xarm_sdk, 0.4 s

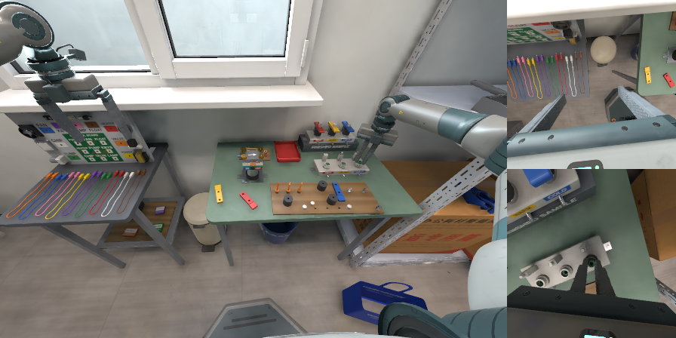R 653 -572 64, 0 0 -100, -59 -81 0, 17. L 625 394 293, 0 0 -100, 0 -100 0, 128. Base. Camera 136 -10 587, 70 -9 -71, -12 -99 0
right.set_servo_cartesian([652.6, -571.7, 63.8, -180.0, 0.2, -36.0])
right.set_gripper_position(112)
left.set_servo_cartesian([625.3, 394.1, 292.8, -179.9, 0.1, 0.0])
left.set_gripper_position(850)
base.move(0.0, 0.0, 0.0)

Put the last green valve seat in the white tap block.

right.set_servo_cartesian([652.1, -571.9, 61.9, -180.0, -0.1, -36.0])
right.set_gripper_position(87)
left.set_servo_cartesian([625.6, 394.0, 292.6, -179.9, 0.1, 0.0])
base.move(-0.1, 0.1, 0.0)
